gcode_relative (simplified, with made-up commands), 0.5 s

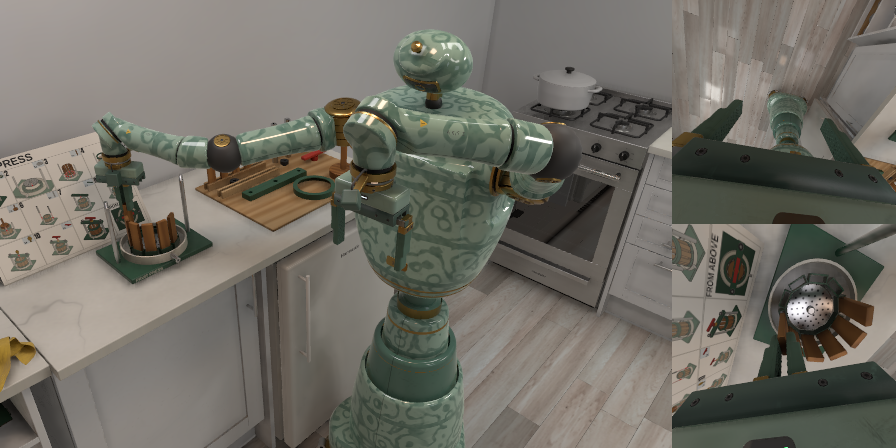R 442 -663 144, 0 0 -100, -50 86 0, 9. L 505 144 379, 0 0 -100, 0 -100 0, 110. Base. Camera 1154 562 894, -68 -51 -52, -61 79 2

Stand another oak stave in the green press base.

T1 G91 G1 X0.4 Y0.2 Z-7.7 A0.2 B0.2 C0.3 S0.0
